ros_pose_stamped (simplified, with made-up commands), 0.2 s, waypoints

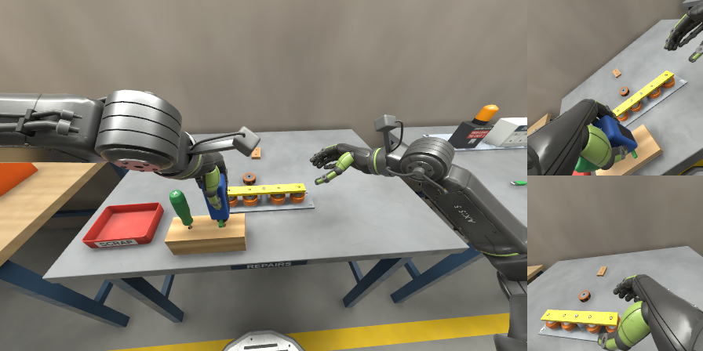R 474 -180 157, 12 74 -67, 99 -16 0, 73, tips 15 3 124, 21 90 125, 4 91 125, -12 91 122, -28 92 108. L 374 71 180, -3 -6 -100, -100 5 3, 36, tips 16 -22 124, 21 -73 125, 5 -73 125, -11 -71 121, -27 -69 109. Base. Head -4 41. Camera 106 -7 461, 76 -5 -65, -7 -100 0
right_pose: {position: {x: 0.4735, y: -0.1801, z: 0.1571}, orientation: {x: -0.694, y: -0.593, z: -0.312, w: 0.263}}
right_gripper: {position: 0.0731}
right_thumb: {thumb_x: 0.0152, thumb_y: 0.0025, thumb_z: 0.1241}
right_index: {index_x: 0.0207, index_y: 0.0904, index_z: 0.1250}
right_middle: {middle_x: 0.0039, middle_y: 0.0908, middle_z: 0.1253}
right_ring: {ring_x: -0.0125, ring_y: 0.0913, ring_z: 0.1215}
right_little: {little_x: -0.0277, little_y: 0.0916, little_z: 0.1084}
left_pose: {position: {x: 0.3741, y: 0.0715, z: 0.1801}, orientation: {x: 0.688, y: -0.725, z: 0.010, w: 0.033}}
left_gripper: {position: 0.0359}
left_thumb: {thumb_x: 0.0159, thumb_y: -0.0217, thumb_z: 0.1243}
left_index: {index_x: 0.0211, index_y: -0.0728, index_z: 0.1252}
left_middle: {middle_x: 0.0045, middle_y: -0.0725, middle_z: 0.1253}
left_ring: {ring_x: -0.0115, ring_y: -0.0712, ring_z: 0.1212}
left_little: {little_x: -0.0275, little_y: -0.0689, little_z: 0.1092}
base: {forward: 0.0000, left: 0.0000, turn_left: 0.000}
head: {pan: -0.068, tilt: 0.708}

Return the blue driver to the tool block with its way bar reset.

right_pose: {position: {x: 0.4734, y: -0.1802, z: 0.1571}, orientation: {x: -0.694, y: -0.593, z: -0.312, w: 0.263}}
right_gripper: {position: 0.0730}
right_thumb: {thumb_x: 0.0153, thumb_y: 0.0028, thumb_z: 0.1241}
right_index: {index_x: 0.0207, index_y: 0.0897, index_z: 0.1250}
right_middle: {middle_x: 0.0040, middle_y: 0.0912, middle_z: 0.1252}
right_ring: {ring_x: -0.0124, ring_y: 0.0906, ring_z: 0.1213}
right_little: {little_x: -0.0277, little_y: 0.0923, little_z: 0.1084}
left_pose: {position: {x: 0.3741, y: 0.0708, z: 0.1802}, orientation: {x: 0.688, y: -0.725, z: 0.011, w: 0.032}}
left_gripper: {position: 0.0218}
left_thumb: {thumb_x: 0.0163, thumb_y: -0.0308, thumb_z: 0.1217}
left_index: {index_x: 0.0211, index_y: -0.0673, index_z: 0.1242}
left_middle: {middle_x: 0.0045, middle_y: -0.0701, middle_z: 0.1249}
left_ring: {ring_x: -0.0115, ring_y: -0.0688, ring_z: 0.1208}
left_little: {little_x: -0.0274, little_y: -0.0692, little_z: 0.1092}
